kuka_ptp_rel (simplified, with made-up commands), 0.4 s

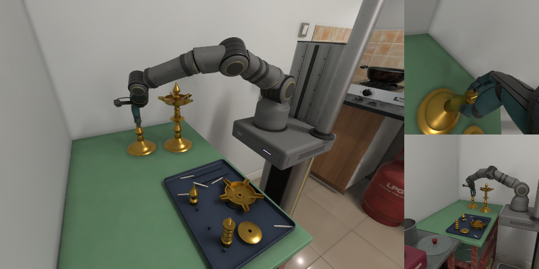R joints -7 59 -44 67 2 53 77, 553 -261 129, 0 1 -100, -7 -100 -1, 30, tips 13 18 105, 17 60 105, 3 60 105. Torso joints 576. Base. Camera 664 483 467, -44 -76 -48, -88 48 4

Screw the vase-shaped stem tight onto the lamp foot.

GRIP(19.3)
SET_thumb({thumb_x 0.5, thumb_y 8.3, thumb_z -0.1})
SET_index({index_x 0.0, index_y -5.3, index_z 0.0})
SET_middle({middle_x 0.0, middle_y -6.3, middle_z -0.1})
